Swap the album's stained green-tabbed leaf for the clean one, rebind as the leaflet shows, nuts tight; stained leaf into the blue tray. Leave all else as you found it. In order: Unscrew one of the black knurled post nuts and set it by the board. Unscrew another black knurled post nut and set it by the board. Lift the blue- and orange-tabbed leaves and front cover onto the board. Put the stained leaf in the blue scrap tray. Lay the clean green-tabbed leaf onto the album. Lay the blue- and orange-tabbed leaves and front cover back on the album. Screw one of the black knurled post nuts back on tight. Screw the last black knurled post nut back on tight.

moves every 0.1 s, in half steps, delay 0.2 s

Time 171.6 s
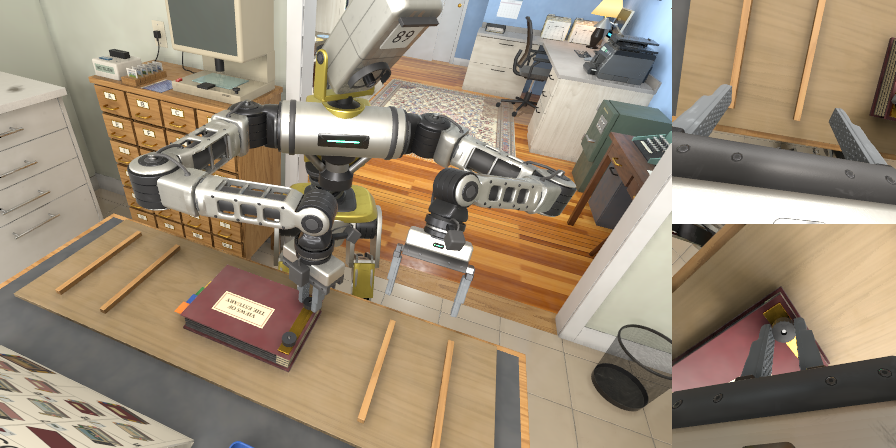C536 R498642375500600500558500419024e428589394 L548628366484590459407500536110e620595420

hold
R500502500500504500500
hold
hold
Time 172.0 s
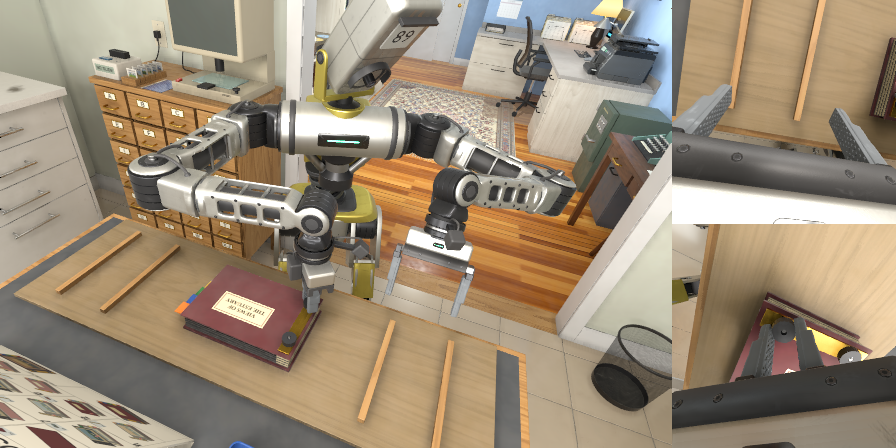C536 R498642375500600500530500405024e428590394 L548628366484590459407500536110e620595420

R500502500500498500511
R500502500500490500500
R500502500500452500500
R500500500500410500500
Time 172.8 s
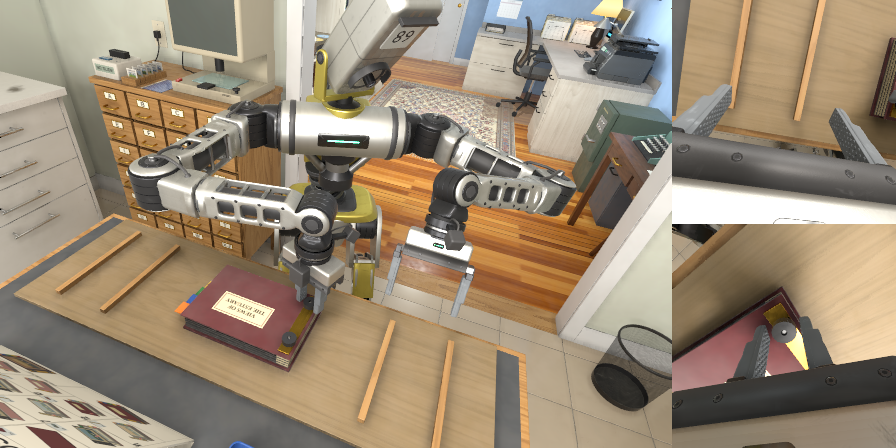C536 R498643375500600500588501453035e428590394 L548628366484590459407500536110e620595420

R500500500500388500500
R498500501500388500500
R500500500500388500500
R500500500500386500500
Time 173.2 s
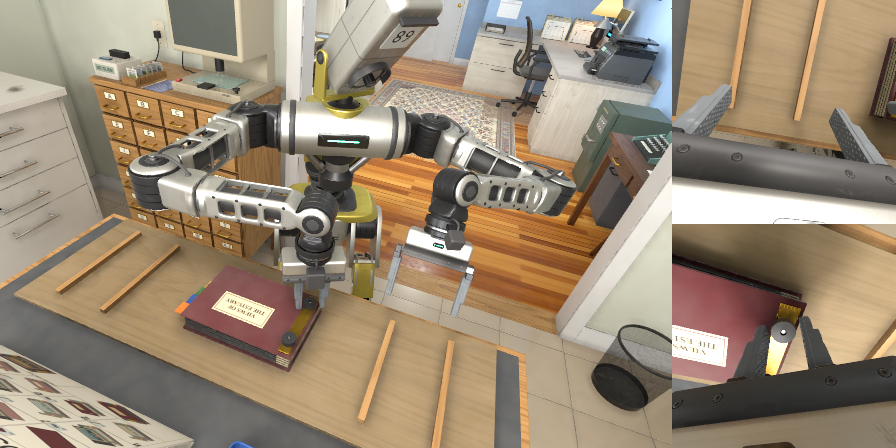C536 R498643375499600500594500535035e428590394 L548628366484590459407500536110e620595420

R500500500500386500500
R500500500500388500500
R500500500500388500500
R500500500500388500500
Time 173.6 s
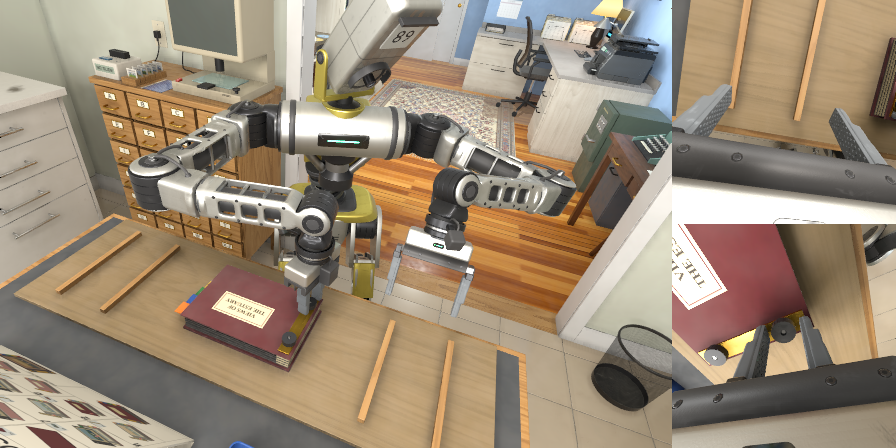C536 R498643375500600500535500594035e428590394 L548628366484590459407500536110e620595420

R499500498500388500500
R499500498500388500500
R500500500500388500500e499492498
R500500500500388500500
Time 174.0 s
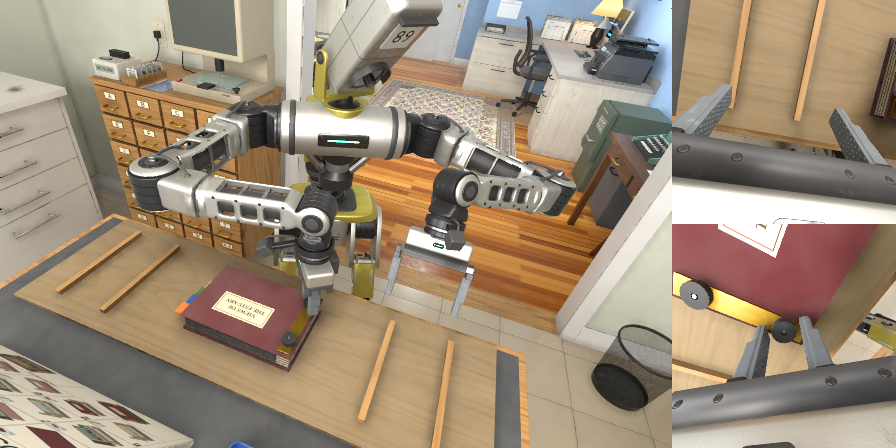C536 R498643375500600500453500588035e428590394 L548628366484590459407500536110e620595420

R500500500500388500500
R500500500501386502500
R500500500501386502500
R500500500500388500500
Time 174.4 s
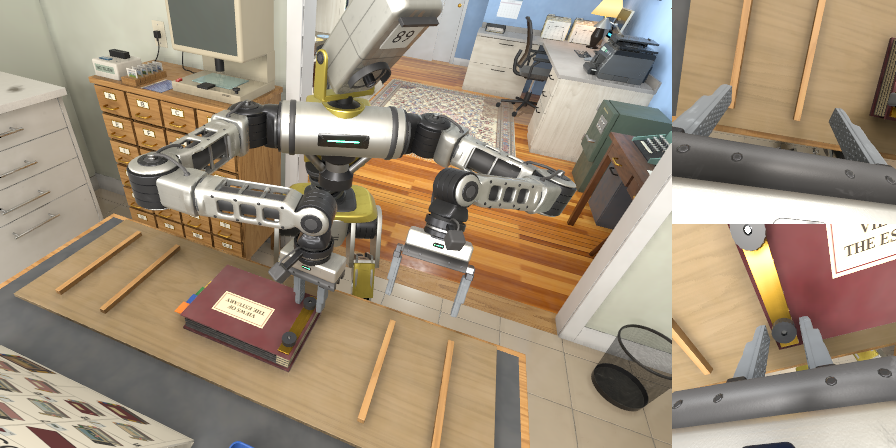C536 R498643375500600500403500523035e428589394 L548628366484590459407500536110e620595420

R500500500500388500500
R500500500500388500500
R500500500500388500500
R500500500500404500465
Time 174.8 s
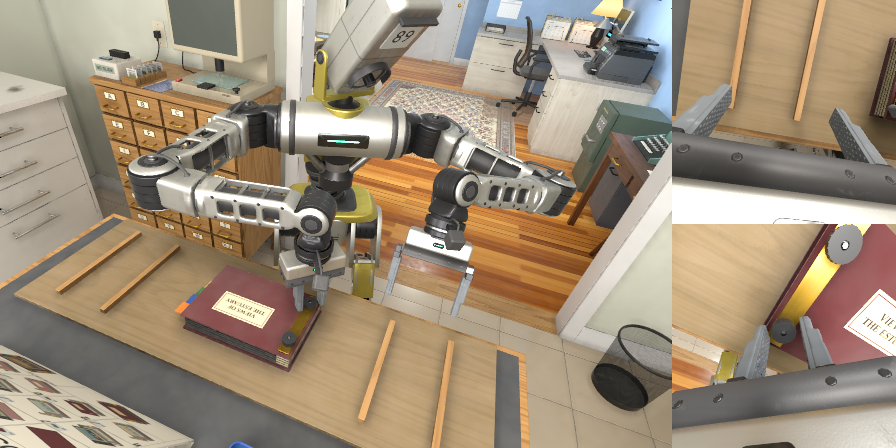C536 R498643375500600500419500442035e428590394 L548628366484590459407500536110e620595420

R500500500500482500500
R500500500500568500500
R500500500500610500500e499492498
R500500500500616500500
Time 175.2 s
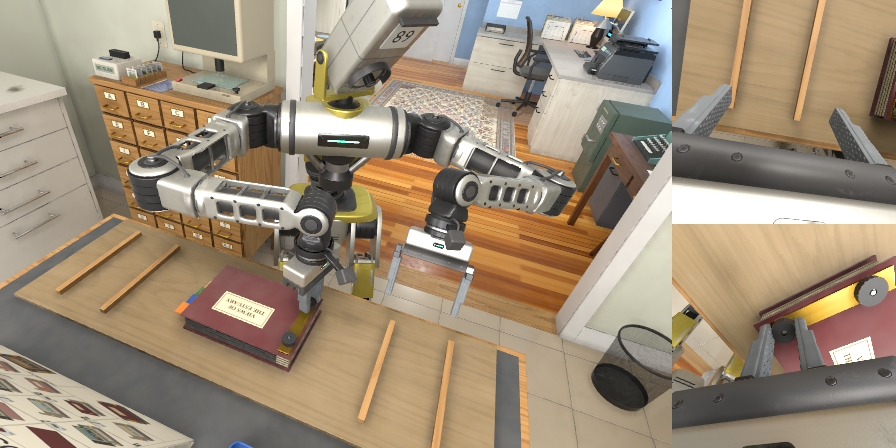C536 R498643375500600500428500430025e428590394 L548628366484590459407500536110e620595420

R500500500500616500500
R500500500500616500500
R500500500500616500500
R500500500500616500500
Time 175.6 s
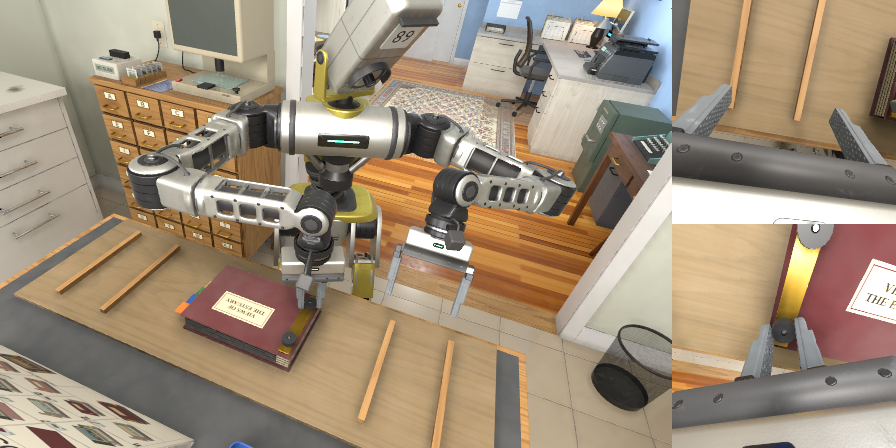C536 R498643375500600500401500511025e428589394 L548628366484590459407500536110e620595420

R500500500500616500500
R500500500500618500500
R500500500500618500500
R500500500500616500500
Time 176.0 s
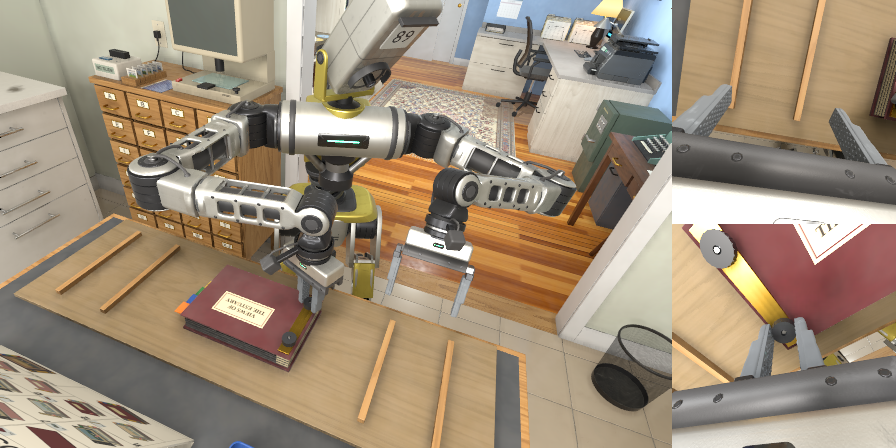C536 R498643375500600500445500583025e428590394 L548628366484590459407500536110e620595420

R500500500500616500500e502494499
R500500500500616500500
R500500500500616500500
R500500500500616500500
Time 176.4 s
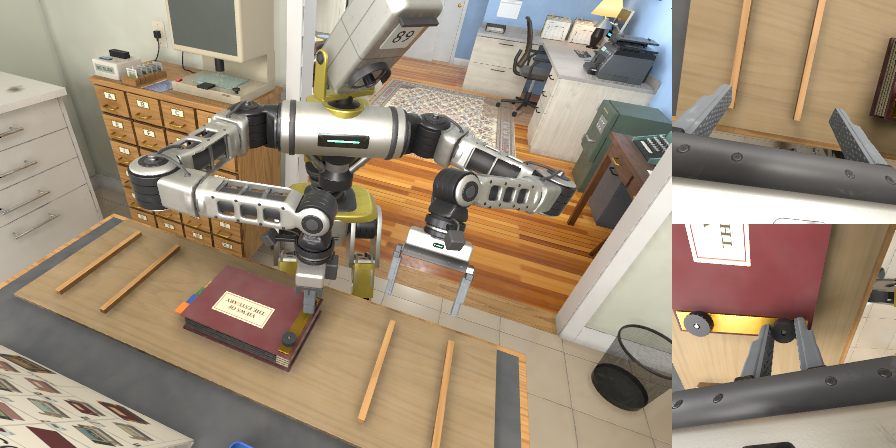C536 R498643375500600500529500596025e428589394 L548628366484590459407500536110e620595420

R500500500500616500500
R500500500500616500500
R500500500500616500500
R500500500500616500500
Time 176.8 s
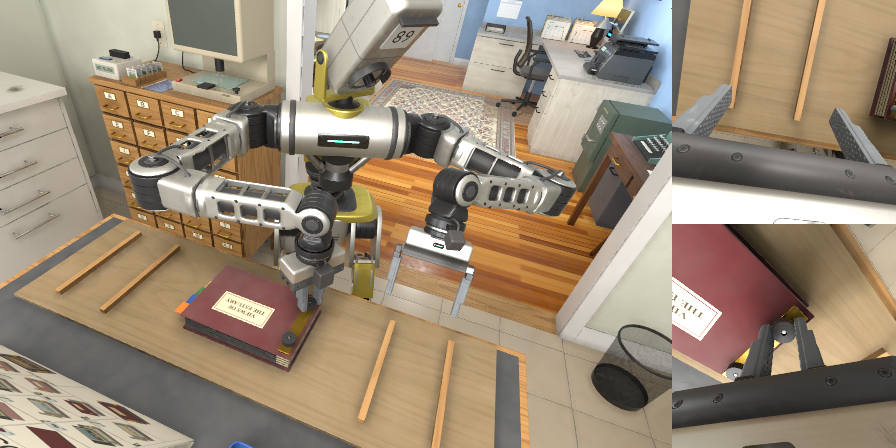C536 R498643375500600500592500540025e428590394 L548628366484590459407500536110e620595420

R500500500499618498500e500496500
R500500500500618500500
R500500500500616500500
R500500500500616500500
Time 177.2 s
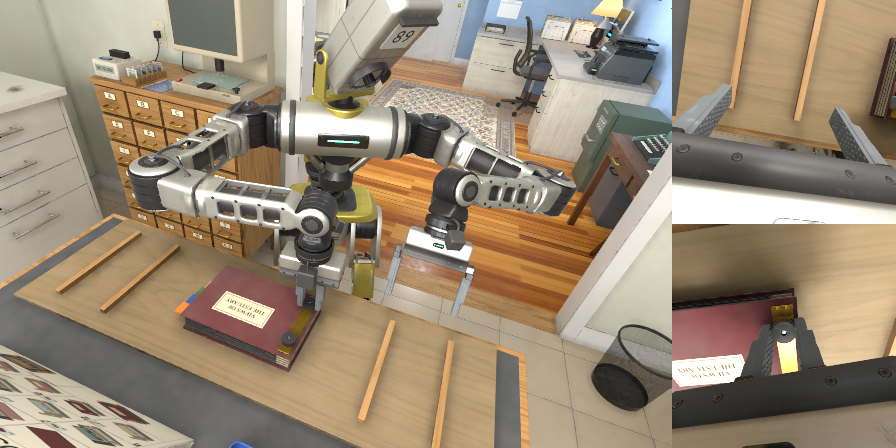C536 R498643375500600500589500454025e428590394 L548628366484590459407500536110e620595420

R500500500500616500500
R500500500500608500500
R500500500500568500500
R500500500500524500500
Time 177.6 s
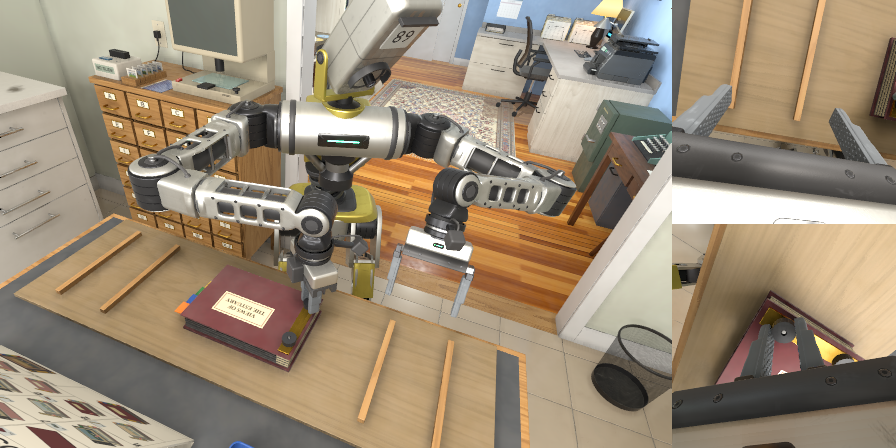C536 R498643375500600500524500403025e428590394 L548628366484590459407500536110e620595420

hold
hold
R500500500500500500510
R500500500500492500500
R500500500500452500500
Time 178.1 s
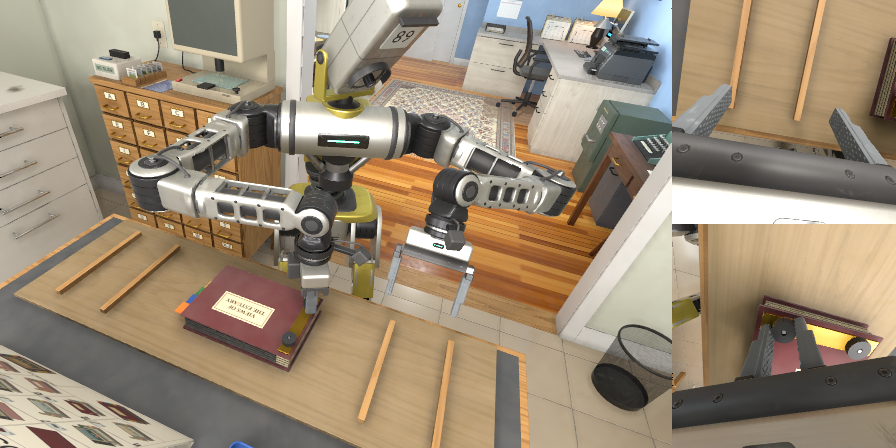C536 R498643375500600500514500401025e428590394 L548628366484590459407500536110e620595420

R500500500500408500500e502492499
R500500500500388500500
R500500500500384500500
R500502500500384500500
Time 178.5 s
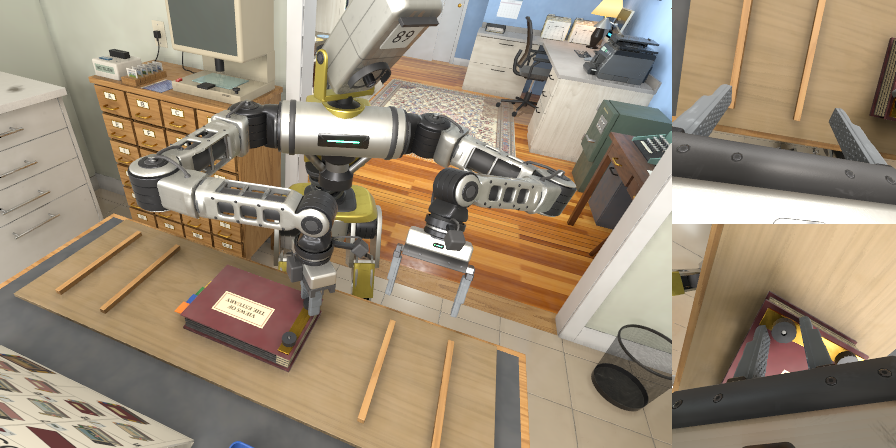C536 R498643375500600500556500417035e428589394 L548628366484590459407500536110e620595420

R500500500500384500500
R500500500500384500500
R500500500500384500500
R500500500500384500500
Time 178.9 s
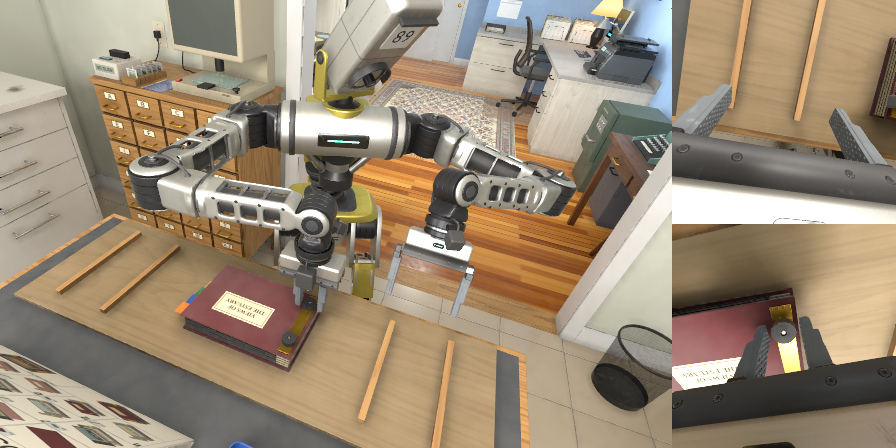C536 R498643375500600500600500491035e428590394 L548628366484590459407500536110e620595420

R500500500500384500500
R500500500500384500500
R500500500500384500500
R500500500500384500500
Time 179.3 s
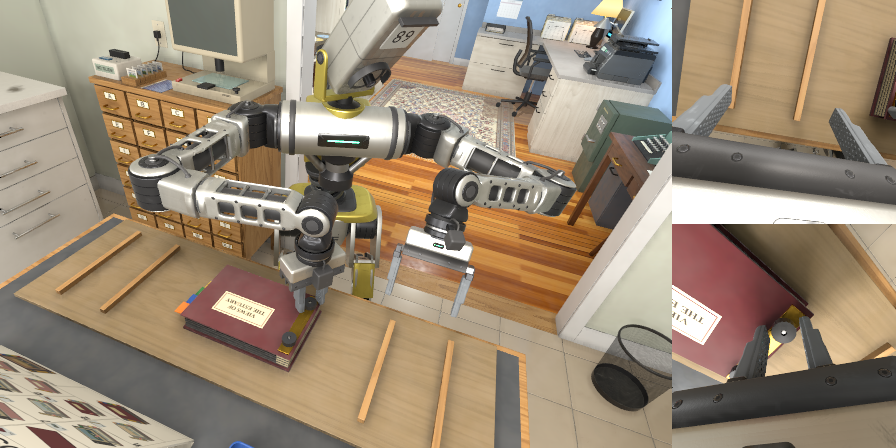C536 R498643375499600500571500570035e428590394 L548628366484590459407500536110e620595420

R500500500500384500500e497492500
R500500500500384500500
R500500500500384500500
R500500500502384499500
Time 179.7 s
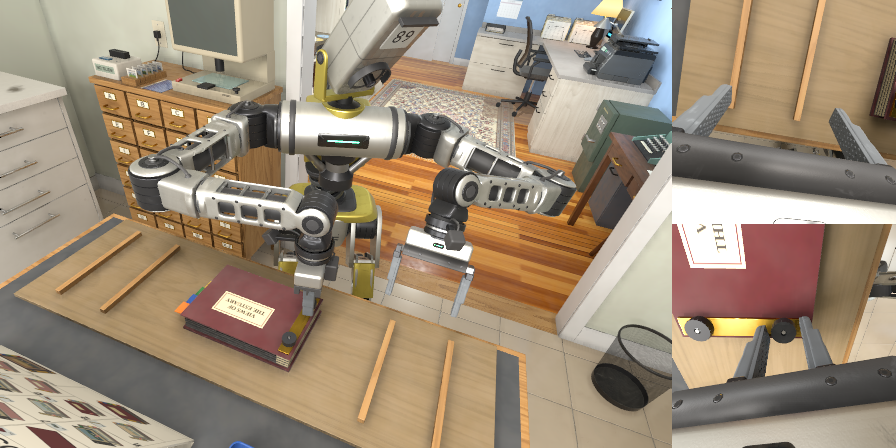C536 R498643375500600500491500600035e428589394 L548628366484590459407500536110e620595420

R499500498500384500500
R499500498500384500500
R500500500500384500500
R500500500500384500500
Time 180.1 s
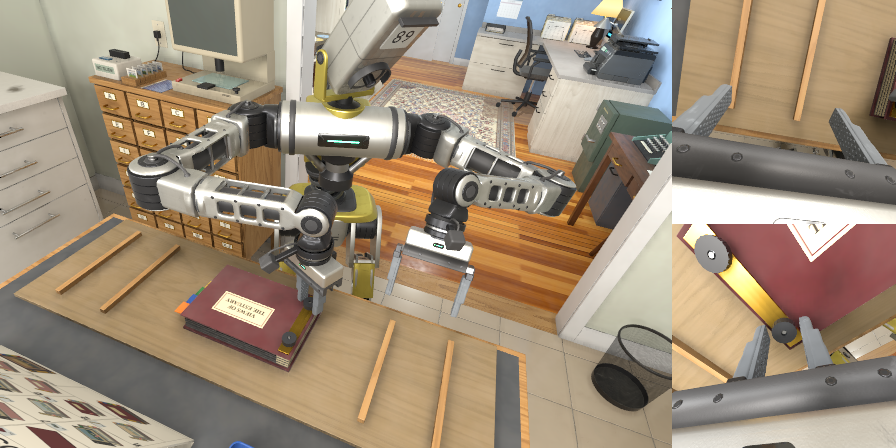C536 R498643375500600500418500557035e428590394 L548628366484590459407500536110e620595420

R500500500498384501500
R500500500498384501500
R500500500500384500500
R500500500501384502500
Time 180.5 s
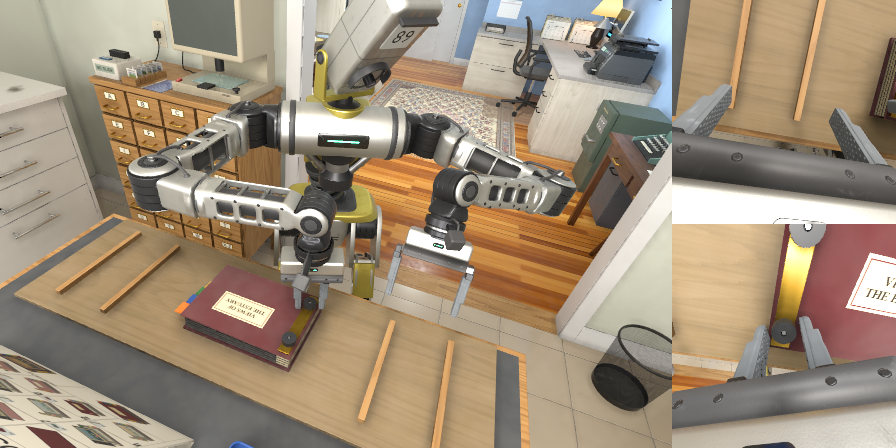C536 R498643375500600499404500474035e428590394 L548628366484590459407500536110e620595420

R500500500500400500465
R501500502500480500500e502492499
R500500500500568500500
R500500500500610500500
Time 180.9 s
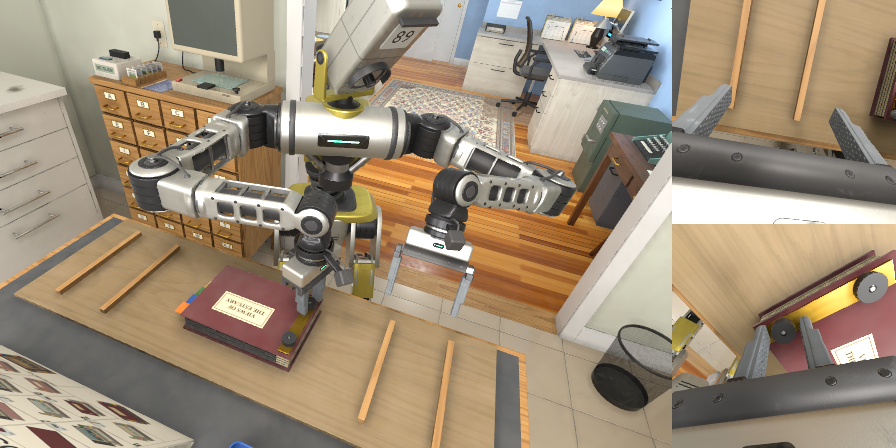C536 R498643375500600500446500416025e428590394 L548628366484590459407500536110e620595420

R500500500500616500500
R500500500500616500500
R500500500500616500500
R500500500500616500500
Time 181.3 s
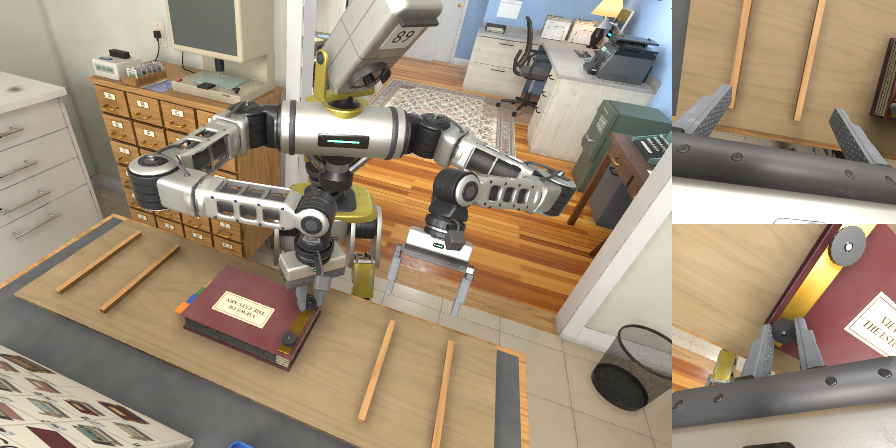C536 R498643375500600500402500478025e428590394 L548628366484590459407500536110e620595420

R500500500500616500500
R500500500500616500500
R500500500500618500500e499492498
R500500500500618500500
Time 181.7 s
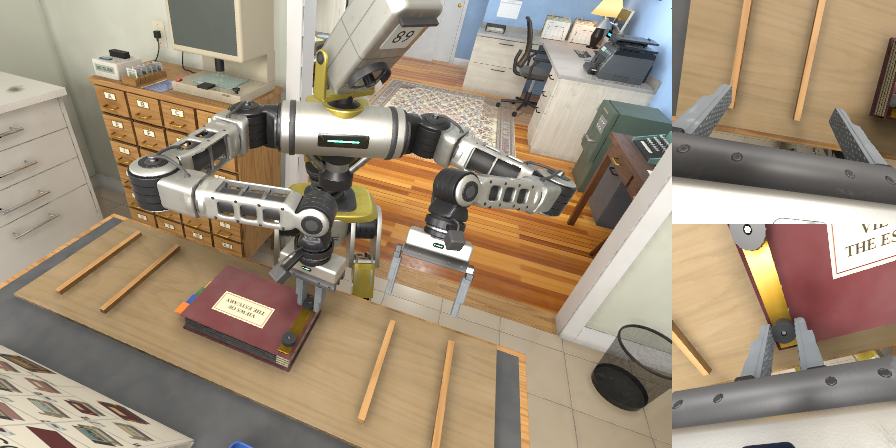C536 R498643375500600500421500561025e428590394 L548628366484590459407500536110e620595420

R500500500500616500500
R500500500500616500500
R500500500500616500500
R500500500500616500500
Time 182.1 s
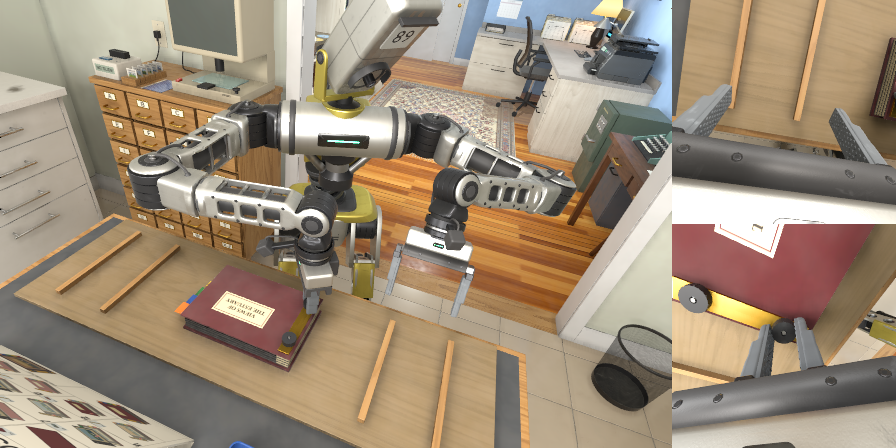C536 R498643375500600500497500600025e428590394 L548628366484590459407500536110e620595420

R500500500500616500500
R502500499500616500500
R502500499500616500500
R502500499499616498500
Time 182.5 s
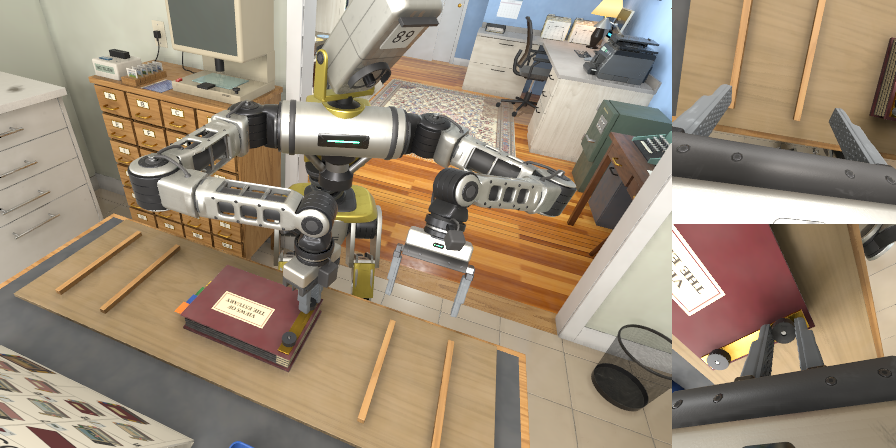C536 R498643375500600500575500566025e428590394 L548628366484590459407500536110e620595420

R500500500499616498500
R500500500500618500500e502492499
R500500500500618500500
R500500500500616500500
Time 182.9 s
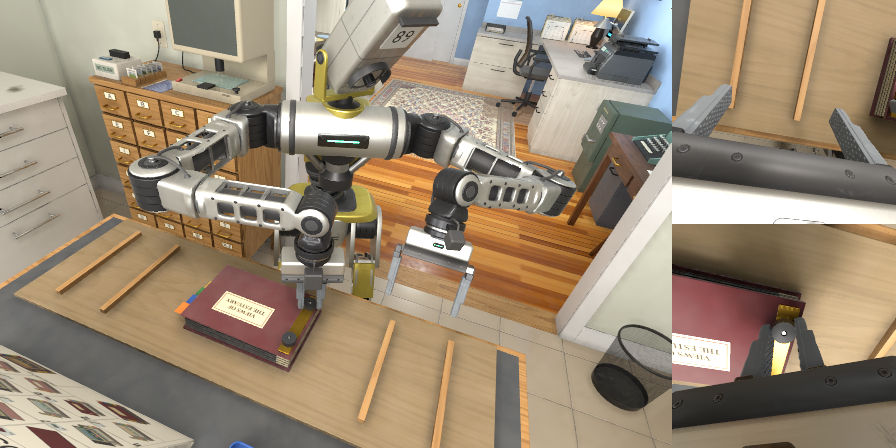C536 R498643375500600500599500485025e428590394 L548628366484590459407500536110e620595420

R500500500500616500500
R500500500500616500500
R500500500500608500500
R500500500500568500500
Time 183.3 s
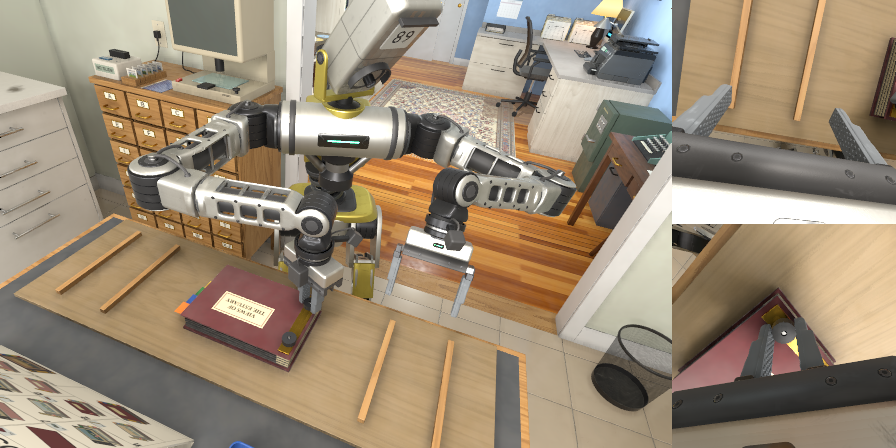C536 R498643375500600500552500414025e428590394 L548628366484590459407500536110e620595420

R500500500500524500500
hold
hold
R500500500500500500510
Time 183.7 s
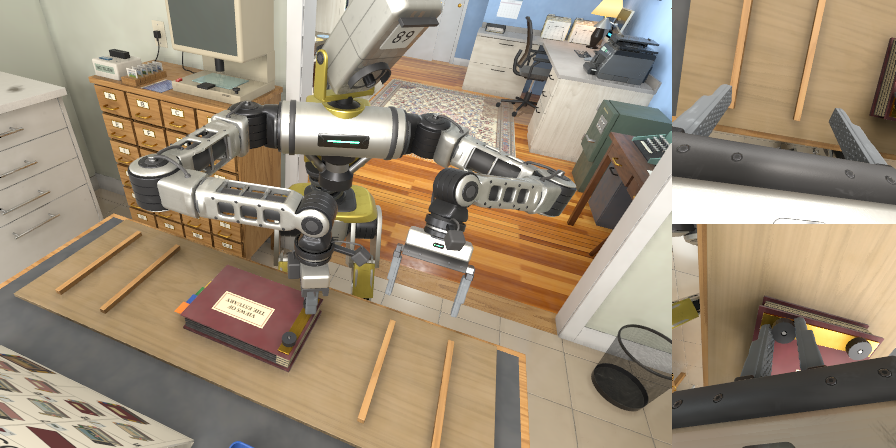C536 R498643375500600500513500401025e428590394 L548628366484590459407500536110e620595420

hold
hold
hold
R500500500500474500500
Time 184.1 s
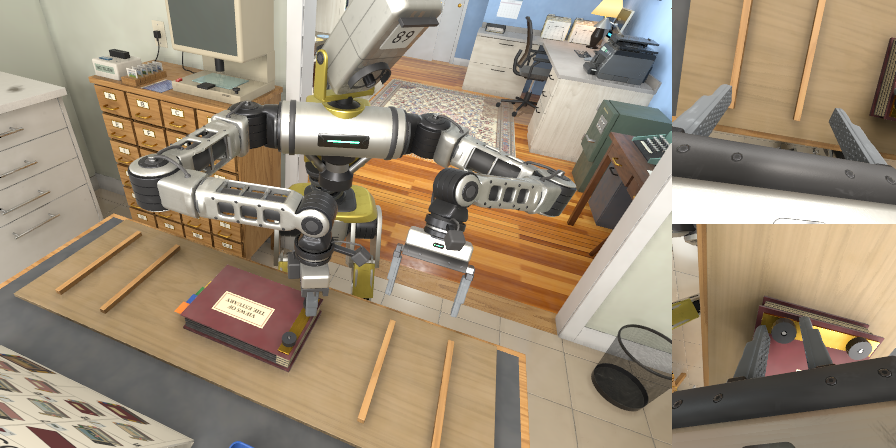C536 R498643375500600500513500401035e428590394 L548628366484590459407500536110e620595420

R500500500500428500500
R500500500500394500500
R500500500500384500500
R500500500500384500500
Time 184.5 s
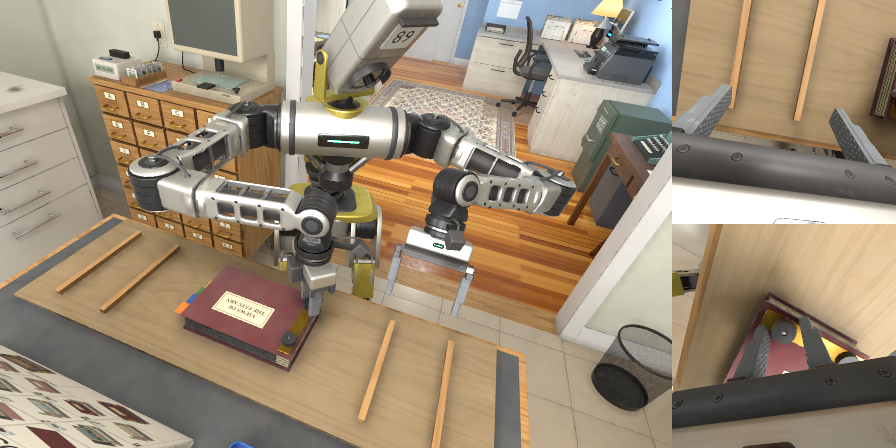C536 R498643375500600500556500417035e428590394 L548628366484590459407500536110e620595420

R500500500500384500500
R500500500500384500500
R500500500500384500500e502492499
R500500500500384500500
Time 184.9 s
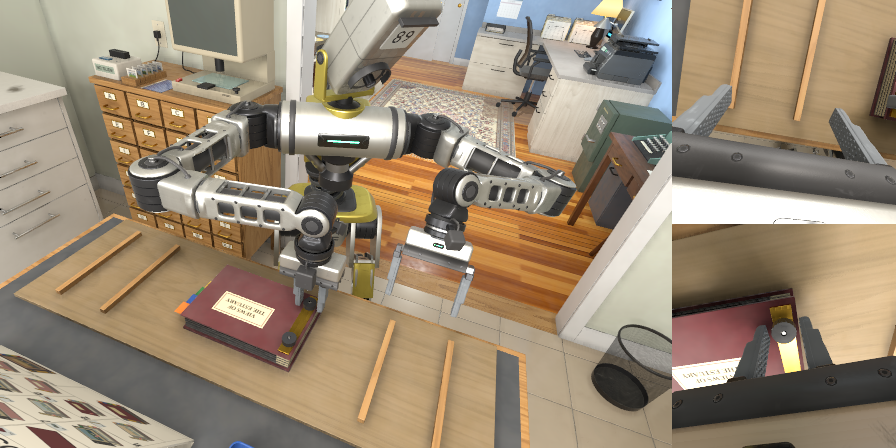C536 R498643375500600500600500490035e428591394 L548628366484590459407500536110e620595420

R500500500500384500500
R500500500500384500500
R500500500500384500500
R500500500500384500500
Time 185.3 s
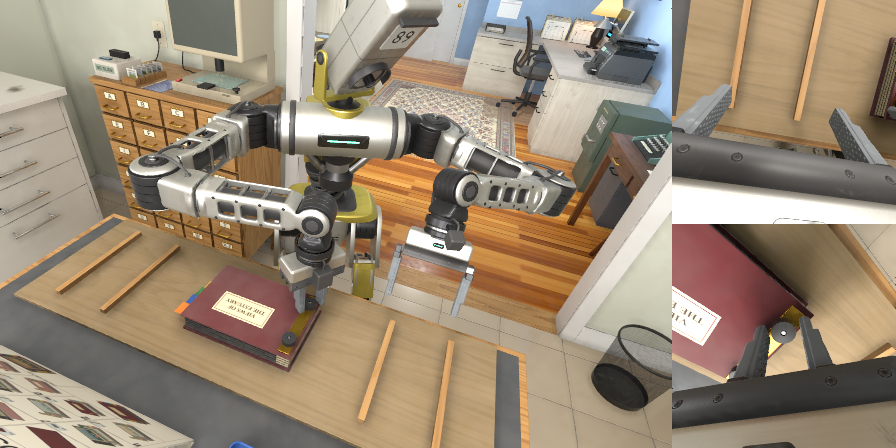C536 R498643375500600500571500570035e428590394 L548628366484590459407500536110e620595420

R500500500500384500500
R500500500500384500500
R500500500500384500500
R499500498500384500500
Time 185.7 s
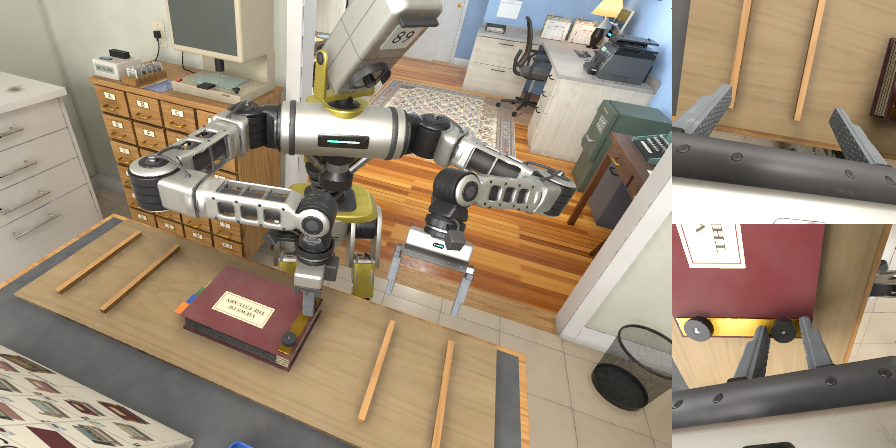C536 R498643375500600500492500600035e428590394 L548628366484590459407500536110e620595420

R499500498500384500500
R500500500500384500500
R500500500500384500500e499490498
R500500500500384500500
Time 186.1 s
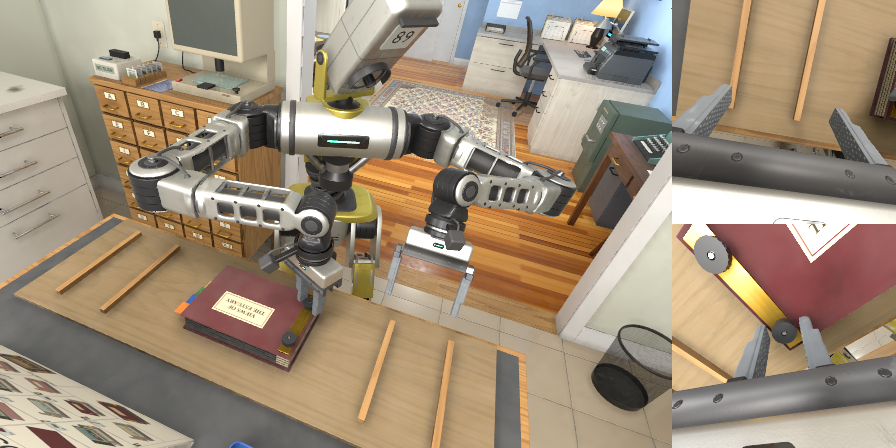C536 R498643375500600500418500557035e428591394 L548628366484590459407500536110e620595420

R500500500500384500500
R500502500500384500500
R500500500500384500500
R500500500498384501500
